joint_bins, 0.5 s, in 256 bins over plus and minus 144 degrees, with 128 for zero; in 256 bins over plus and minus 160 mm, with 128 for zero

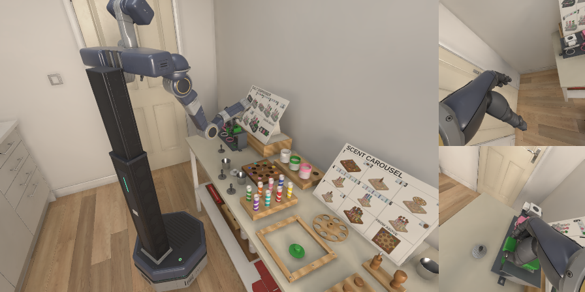R joints 16 30 -6 68 42 -92 -64, 511 -174 150, -16 10 -98, 49 87 1, 17, tips 14 24 124, 15 68 126, 7 45 63, -10 43 56, -22 41 51. L joints -95 -67 142 121 77 -111 16, 353 368 465, 0 0 -100, -100 0 0, 96, tips 15 12 123, 21 -106 124, 4 -106 125, -13 -107 122, -28 -104 102. Torso joints 741. Base. Camera -565 -930 803, 68 53 -51, 60 -80 -4

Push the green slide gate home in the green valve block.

128 131 128 123 128 129 126 6 128 128 128 128 128 128 128 128 128 128 128 128 128 128 128 128 128 128 128 128 128 128 255 128 128 128 128 128 128 128 128 128 128 128 128 128 128 128 128 128 128 128
